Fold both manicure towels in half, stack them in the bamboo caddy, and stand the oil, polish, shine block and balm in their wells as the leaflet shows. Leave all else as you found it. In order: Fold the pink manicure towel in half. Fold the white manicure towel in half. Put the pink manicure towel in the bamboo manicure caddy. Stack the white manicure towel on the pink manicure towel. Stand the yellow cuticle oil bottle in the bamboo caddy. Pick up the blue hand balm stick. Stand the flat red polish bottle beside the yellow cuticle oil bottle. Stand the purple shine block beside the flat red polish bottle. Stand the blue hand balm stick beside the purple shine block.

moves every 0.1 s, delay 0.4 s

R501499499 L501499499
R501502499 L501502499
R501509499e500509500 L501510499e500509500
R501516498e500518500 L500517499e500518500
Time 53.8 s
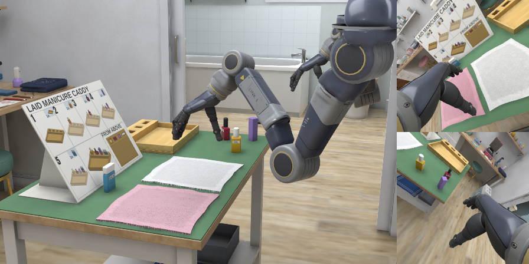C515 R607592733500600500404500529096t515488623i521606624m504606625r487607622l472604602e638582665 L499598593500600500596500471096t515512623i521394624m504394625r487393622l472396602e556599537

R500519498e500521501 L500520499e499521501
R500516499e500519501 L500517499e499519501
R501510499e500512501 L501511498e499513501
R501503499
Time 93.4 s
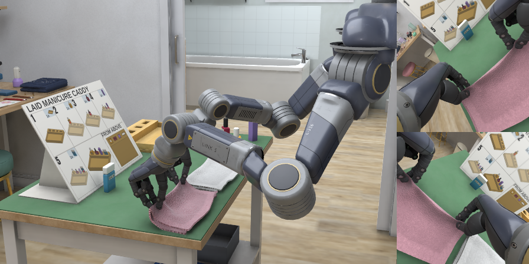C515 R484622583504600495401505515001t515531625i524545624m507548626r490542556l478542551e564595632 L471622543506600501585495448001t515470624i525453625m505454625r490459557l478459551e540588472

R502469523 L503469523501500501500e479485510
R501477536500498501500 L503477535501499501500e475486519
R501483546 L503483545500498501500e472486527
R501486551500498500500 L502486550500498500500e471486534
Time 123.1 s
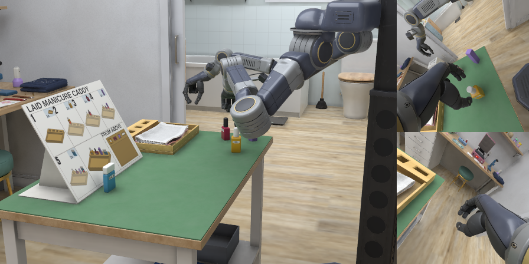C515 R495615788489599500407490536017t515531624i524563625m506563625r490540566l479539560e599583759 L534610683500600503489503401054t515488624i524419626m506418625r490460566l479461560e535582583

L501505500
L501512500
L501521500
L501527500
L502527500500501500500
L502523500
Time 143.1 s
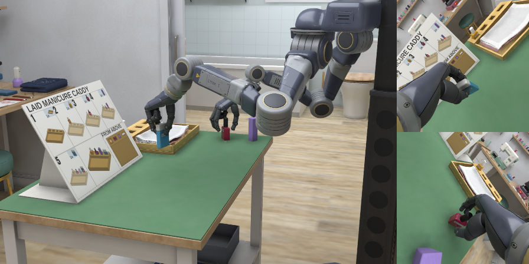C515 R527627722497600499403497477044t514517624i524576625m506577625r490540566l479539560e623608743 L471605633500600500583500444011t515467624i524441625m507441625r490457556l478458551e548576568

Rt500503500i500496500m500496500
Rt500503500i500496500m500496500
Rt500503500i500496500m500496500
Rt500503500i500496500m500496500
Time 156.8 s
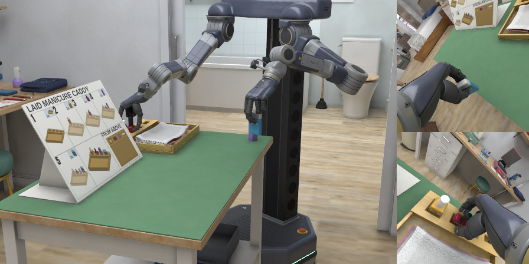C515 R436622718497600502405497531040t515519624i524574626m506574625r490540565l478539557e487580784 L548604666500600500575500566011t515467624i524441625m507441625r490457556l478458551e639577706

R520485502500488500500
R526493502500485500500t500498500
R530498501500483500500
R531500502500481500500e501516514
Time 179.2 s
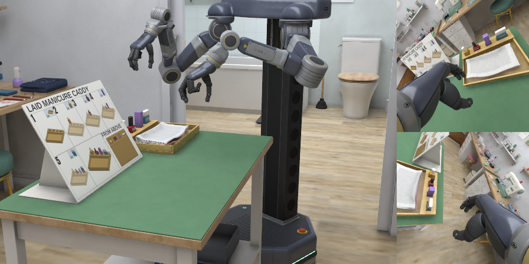C515 R443576783500600500425500433060t515509624i524584626m507584626r490540566l479539560e469590841 L500592693500600500600500502060t515491624i524416625m507416626r490460566l478461560e599567686

hold
hold
L500500501
hold
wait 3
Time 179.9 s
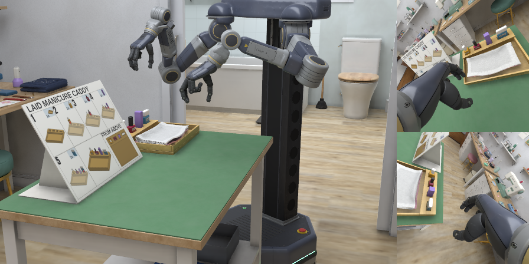C515 R443576783500600500425500433060t515509624i524584626m507584626r490540566l479539560e469590841 L500592693500600500600500503060t515491624i524416625m507416626r490460566l478461560e599567686

hold
hold
hold
hold
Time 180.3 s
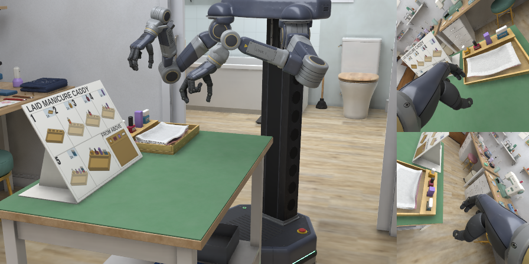C515 R443576783500600500425500433060t515509624i524584626m507584626r490540566l479539560e469590841 L500592693500600500600500503060t515491624i524416625m507416626r490460566l478461560e599567686

hold
hold
hold
hold
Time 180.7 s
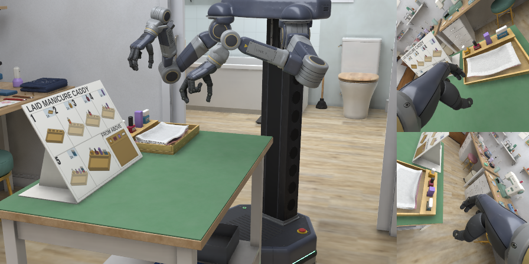C515 R443576783500600500425500433060t515509624i524584626m507584626r490540566l479539560e469590841 L500592693500600500600500503060t515491624i524416625m507416626r490460566l478461560e599567686

done
